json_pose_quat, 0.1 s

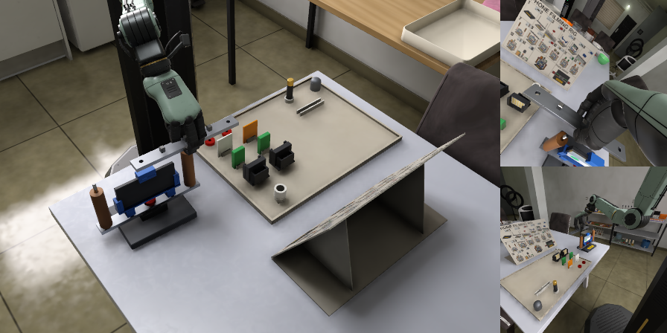R 585 157 986, 0 -1 -100, 83 55 0, 26, tips 19 33 149, 31 78 150, 8 78 150, -13 52 67. Base. Camera 1455 265 1778, -70 3 -71, 4 100 1
{"arm": {"position": [0.585, 0.157, 0.986], "rotation": [0.004, 0.472, 0.882, -0.005], "gripper": 0.026, "thumb": [0.019, 0.033, 0.149], "index": [0.031, 0.078, 0.150], "middle": [0.008, 0.078, 0.150], "ring": [-0.013, 0.052, 0.067]}, "base": [0.000, 0.000, 0.000]}

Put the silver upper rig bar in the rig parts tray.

{"arm": {"position": [0.568, 0.206, 0.976], "rotation": [0.002, 0.471, 0.882, -0.002], "gripper": 0.012, "thumb": [0.021, 0.054, 0.142], "index": [0.029, 0.066, 0.147], "middle": [0.008, 0.067, 0.146]}}
